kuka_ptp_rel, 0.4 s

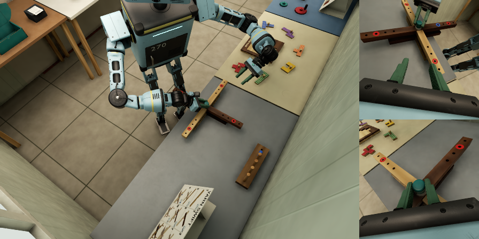R joints 78 26 -87 99 -111 29 -11, 453 81 88, 16 81 -56, 98 -19 2, 26. L joints 43 61 -22 98 -67 83 -73, 434 315 164, -1 -77 -64, -100 1 0, 48. Torso joints 469. Base. Camera 1103 -361 1240, -47 19 -86, 43 90 -4

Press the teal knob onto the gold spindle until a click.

R: PTP_REL {A1 0.15, A2 0.20, A3 0.29, A4 0.61, A5 -0.21, A6 0.47, A7 0.55}
R: GRIP(0.0)
L: PTP_REL {A1 -0.23, A2 0.06, A3 0.01, A4 0.09, A5 0.01, A6 -0.12, A7 -0.05}
